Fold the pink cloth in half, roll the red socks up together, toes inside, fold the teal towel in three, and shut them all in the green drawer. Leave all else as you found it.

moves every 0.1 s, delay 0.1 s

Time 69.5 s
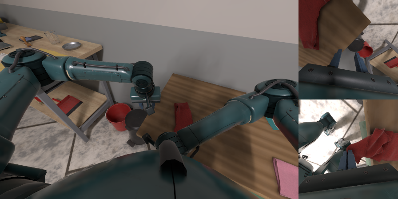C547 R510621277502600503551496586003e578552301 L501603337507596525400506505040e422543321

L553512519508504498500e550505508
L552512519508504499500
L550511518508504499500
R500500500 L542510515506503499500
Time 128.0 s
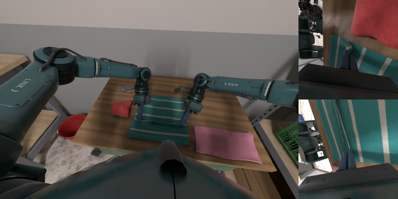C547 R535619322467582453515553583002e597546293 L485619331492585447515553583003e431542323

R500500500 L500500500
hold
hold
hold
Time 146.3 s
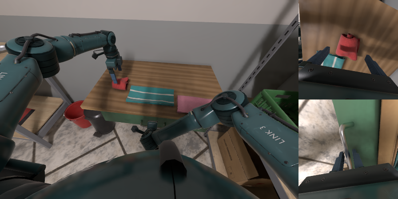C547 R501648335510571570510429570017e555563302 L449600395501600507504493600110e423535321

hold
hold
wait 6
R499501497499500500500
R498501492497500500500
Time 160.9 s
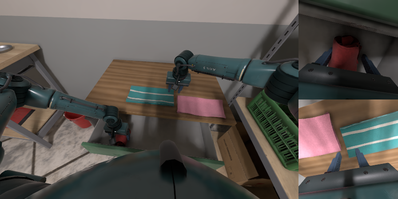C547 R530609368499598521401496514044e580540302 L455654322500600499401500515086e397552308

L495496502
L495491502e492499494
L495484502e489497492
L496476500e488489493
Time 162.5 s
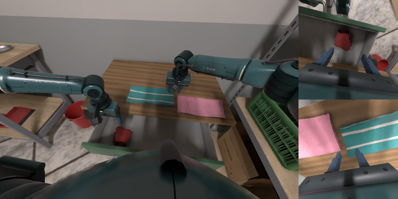C547 R530609368499598521401496514044e580540302 L451615323500600500401500515086e384535299

L505487516501500499460
L509478530503500499461
L512473541505500498500
L515474550505499498500e519488516
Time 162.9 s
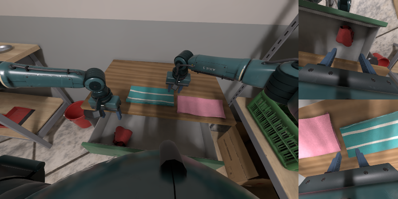C547 R530609368499598521401496514044e580540302 L454608332501600503401500515061e387532302

L516479555506499498500e524490519
L517490559507500498500e526498520
L517502560507500498500e529505521
R500500500 L516513557506500498500e530510520
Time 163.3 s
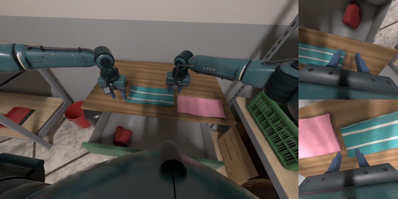C547 R530609368499598521401496514044e580540302 L461601357504599512401502514044e399531311

L514520550506500498500e530512518
L510520537505500499500
L506515524504499499500
L503507512
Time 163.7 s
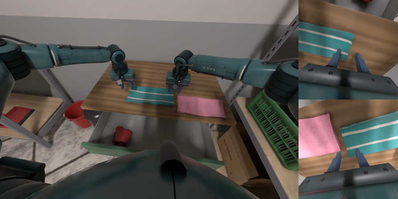C547 R530608368499598521401496514044e580540302 L467607375506598518401503514044e409535317

L501503504501500500500
hold
hold
R500503503 L500504503500500499500
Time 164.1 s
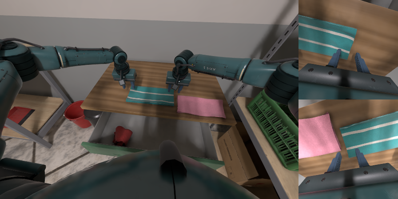C547 R530608368499598521401496514044e580540302 L467608377506598520401504514044e410535317

R501508507500500501500 L501507507500501498500
R501514512500501503500 L503512513500501497500
R502518515501502504500 L504517517499501496500
R502518514501501503500 L504518517499502496500
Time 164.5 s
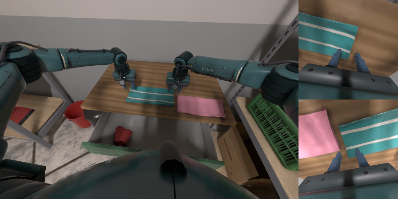C547 R530613372496598521401493515044e577544303 L468612381510598520401507515044e413540318

R501517511501501502500 L503517513
R500514507 L502514507
R501512503 L501512502501500499500
R500509500 L500508500
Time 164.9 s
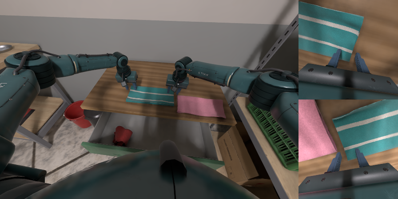C547 R530620376494597522402490517044e574548303 L469619386513597519402510516044e416545319

R500506500 L499506500
hold
hold
hold
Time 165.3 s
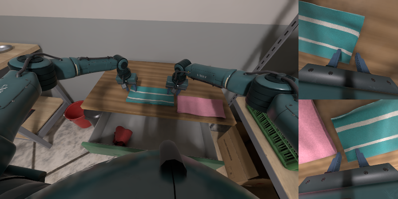C547 R530621376495597522402491517044e573549303 L469621386514597519402510516044e416545319

L500502500
L500503501
hold
R500502500500500501500
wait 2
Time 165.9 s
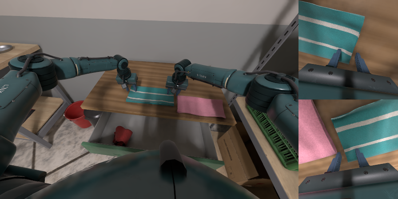C547 R530621376494597522402490517044e574549303 L469621386513597519402510516044e417545320

R499503500500500500460 L502503500500500499460
R496503501500500500460 L505503500500500499460
R492502502500500501460 L508503499500500499460
R490502502 L510502499500501499465
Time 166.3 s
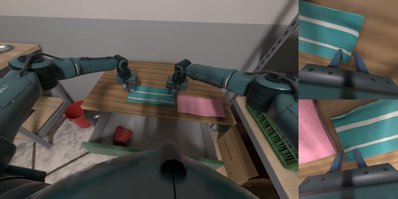C547 R530621376495597522402491517027e572549304 L470621386513597519402510516030e417546320

R492501501 L510502498
R493502501 L509501499
R495503501 L506502499
R497502501
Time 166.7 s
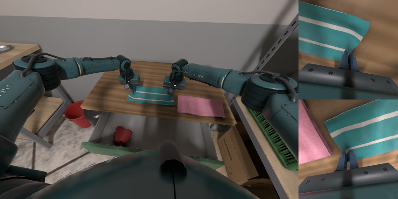C547 R526621377494597522402490517010e570549304 L474621386514597519402511517003e419546320

hold
hold
hold
R499496500499499498500 L500496500500499503500
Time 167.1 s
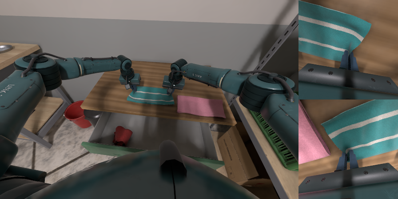C547 R526621377494597522402490517010e570550304 L474621386514597519402511517003e419546320

R500489498499499496500 L500490499500499505500
R501480493498500495500 L501480494499500507500
R504474484496500495500 L503474484497500507500
R507473469493500496500 L508473469495500506500e496478500
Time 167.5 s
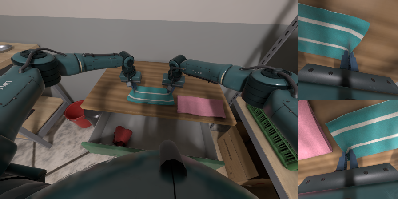C547 R526614374500598519401497516009e571544304 L475613382505598518401503516003e420540321

R510478455491500498500 L510478456493499505500
R513485446490499500500 L512483446491499503500
R514492441490499502500 L513490441490499502500e492490497
R514496439490500502500 L514495438490499501500e495491498
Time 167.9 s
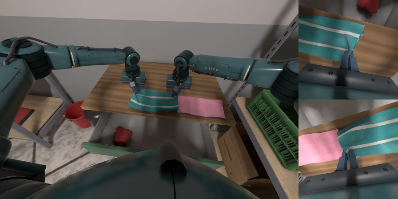C547 R532607352501600508401500515009e587538299 L480606360500600507401499515003e416534319

R514500438490500501500 L514499438491500501500e495495498
R514505440491500501500 L514503440492500501500e500500500
R513511445492500501500 L513509445493499501500e502504501
R511523455494500501500 L511522455494499501500e507511503
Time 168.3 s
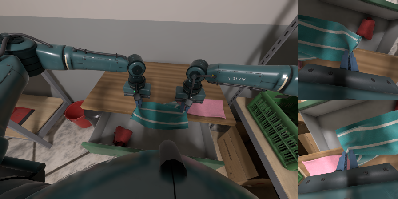C547 R538608327499600496401500514009e601538291 L486608335499600496401499514003e416533319

R508536466 L508535466e507517504
R505545479498500500500e507512495 L505544479e508523502
R503549488e499525499 L503549488e509527501
R501549496e495530500 L501550495e508527500
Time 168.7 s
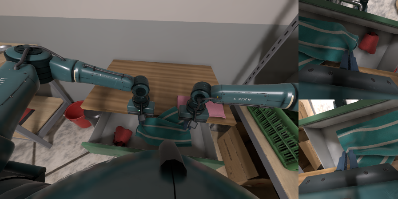C547 R540626317499600493401500514009e603545288 L488625325498600493401499514003e420542320

R501550498e492528501 L500549498e509527499
R501546499 L500545500e510524499
R501540499 L499540500
R500532500501499500500 L500532499
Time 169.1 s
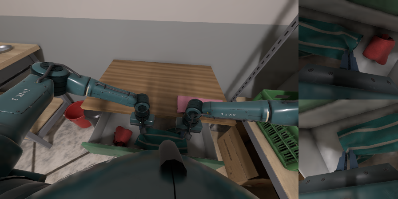C547 R540645317499600492401500515009e600556289 L488645324498600493401499514003e424553320

R500525500 L500525500
R500516500 L500517500
R500510500 L500510500
R501505501 L500505500
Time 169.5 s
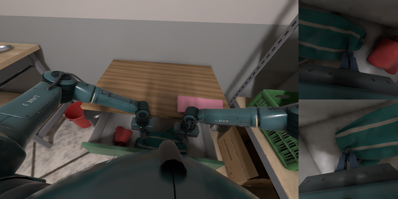C547 R540654317499600493401500514009e597561289 L488653324498600493401499514003e426558319

hold
R500500500
hold
R500500500500500500535 L500499500499500500540
hold
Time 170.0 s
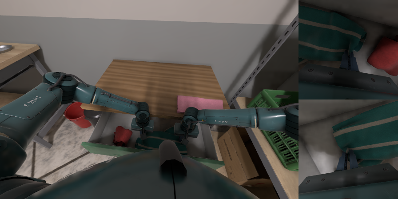C547 R540654317499600493401500514011e597561289 L488654324498600493401499514004e426559319

hold
hold
hold
hold
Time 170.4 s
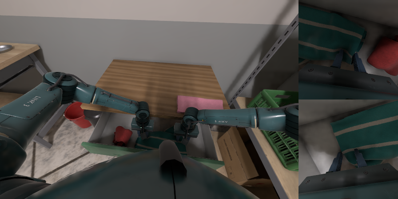C547 R540654317499600493401500514044e597561289 L488653324498600492401500514040e426559319

hold
L499500500
R501499500 L498500500
R503498499500501500500 L496499501
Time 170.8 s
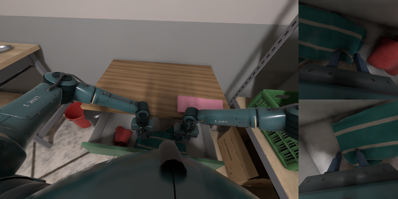C547 R540654317499600493401500514044e597561289 L488653324498600492401499514043e425559319

R505498499 L495499501500500499500
R505498499 L494498501
R505496499 L494496501
R506491499 L494491502
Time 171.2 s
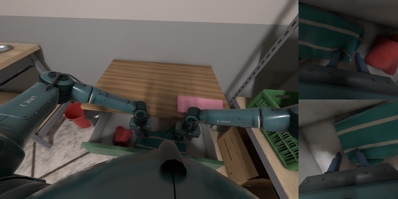C547 R542653316499600493401500515044e599560288 L485652325499600492401500514043e423558319

R507484499 L493485502
R506473499 L493474501e488481501
R505463499500501500500 L494463501e486475501
R503453500 L496453501e485471500
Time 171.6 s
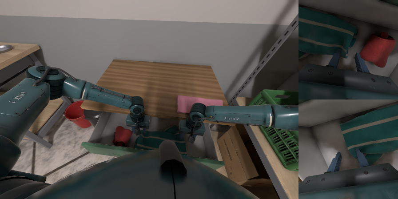C547 R545642316499600493401500515044e604554286 L483642325499600492401501514043e418551319

R502447500 L498446501500500500500e486470499
R503444502500500500500 L503444503501500500500e493469500
R507446504501500500500 L509447505501500500500
R516451510502500500500 L519452511502501500500
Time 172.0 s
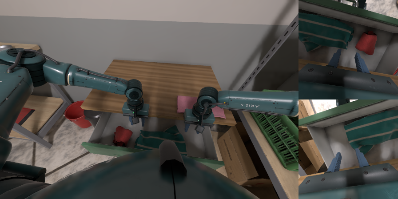C547 R547618317499600495401500515044e610542283 L484618327500600494401501514043e414538319

R526458516503501500500 L530458517504501499500
R535466521505501500500 L539466522505500499500
R540473524506501500500 L545473525506500498500e538486508
R543480525507501500500 L549481527507501498500
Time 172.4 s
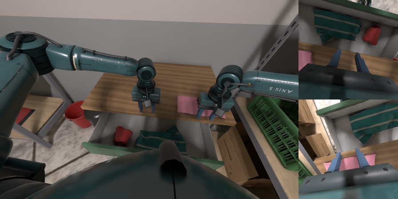C547 R561603325499600502401499516044e617535274 L500603335502600501401502515043e426531322

R546488526508501499500 L552488528507501498500
R546498527508501499500e510499484 L552498528507501498500
R546506528507501499500e507500488 L552507529508501497500
R544514526507501499500 L549515528508501497500
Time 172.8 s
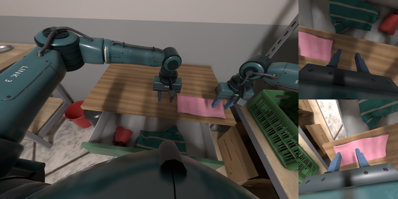C547 R581601337500599513402498518044e621534267 L522600347505599511401503517043e447532323

R540519523507500499500 L545520525507500498500
R532518517506500500500 L536519519505500498500e539514492
R522513511504501500500 L524515513504501499500
R510506506 L511508508
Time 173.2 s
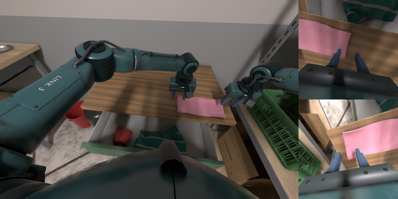C547 R595608345500598521402496518044e622538265 L537607356507598518402503518043e464538320

R503503502 L503504503501500499500
L500501501
hold
R499500500500500500492 L499500500500500500493
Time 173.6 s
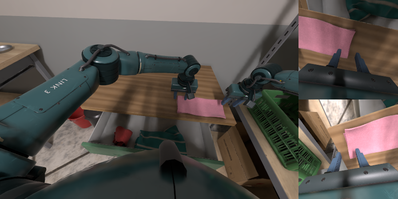C547 R596608345500598521402496518044e622538265 L538608356508598519402504518043e465539319

R494500496 L494500496
R486500490498499500500 L486500489499499501500
R475500480495499499500 L473500480497499502500
R464500472493498499500 L461501471494499503500
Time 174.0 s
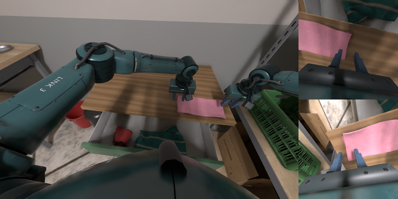C547 R590609341501598518402497518036e622538265 L532608352506598517401503517036e458537321

R458501467493498499500e500499502 L454501465493499503500e456490507
R455503465492498500500e495499508 L451502462493499503500e455491504
R453506465491499500500 L449506462492499503500e453494501
R453510467491499501500 L448510464492499503500
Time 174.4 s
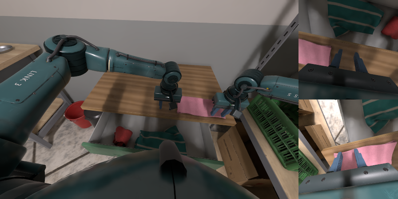C547 R571610326501600507401500515036e620537269 L512610336502600507401501515036e439534323

R453514467492499501500 L448513465492499502500
R454516468492500501500 L450516465491500502500
R457518470492500501500 L453519467491500502500
R462521473492500502500 L458522471491500501500e465509490
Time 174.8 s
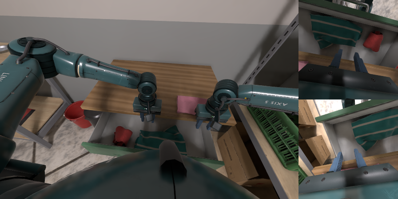C547 R551616312500600495401501514036e614541278 L491616322500600496401500515036e419537320

R473529478493500503500 L469528476492500500500
R485535484495500504500e491517507 L482534483494500499500
R493539489496500505500 L491539489495500498500
R498540492497500505500 L497540492495500497500
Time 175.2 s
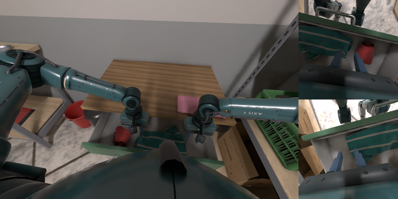C547 R543631305495599486401497515036e609549282 L481631314501599486401503514036e412544318

R500532495498500503500 L499532494496500497500
R500521497499500502500 L500521497
R500511499 L499511499
hold
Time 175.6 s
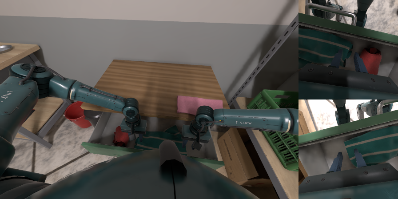C547 R543641303491598484401494515036e609555281 L481641312504598483401506514036e412551317

L500500500
hold
hold
R500502498500500501500 L500502499499500499500
R500506497 L500506498
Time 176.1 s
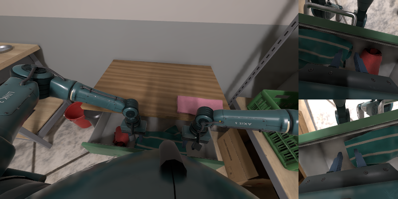C547 R543641303491598484401493515036e609555281 L481641312504598482401507514036e412551317

R501512495500500502500 L500511496
R501516494500500504500 L500516495500500499500
R501517493 L500516496
R501516495500500502500 L500514496499500499500e503506500
